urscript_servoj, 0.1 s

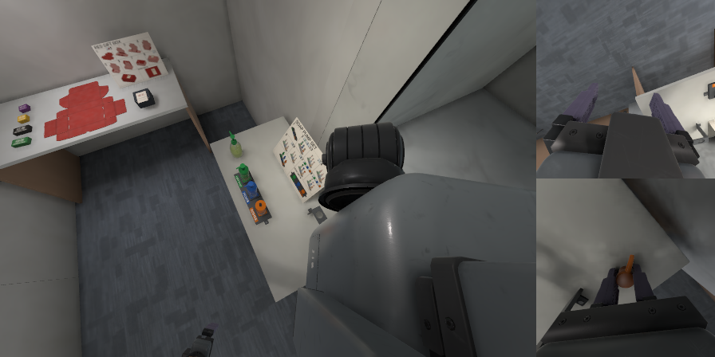R joints -23 20 -115 44 34 -32 9, -278 -218 17, 0 0 -100, -100 2 0, 28. L joints -20 2 -3 122 3 -103 1, 315 235 314, 0 0 -100, 0 -100 0, 94. Torso joints 762. Base. Head -80 66. Camera 170 -58 1072, 7 -40 -91, -98 -18 0
servoj([-0.3983, 0.3412, -2.0152, 0.7717, 0.6010, -0.5514, 0.1542]) # right
rq_move(179) # right
servoj([-0.3419, 0.0316, -0.0576, 2.1328, 0.0477, -1.7899, 0.0183]) # left
rq_move(0) # left
set_torso([0.762])
set_base([0.000, 0.000, 0.0000])
set_head([-1.3942, 1.1529])

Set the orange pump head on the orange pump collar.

rq_move(200) # right
set_head([-1.3924, 1.1528])
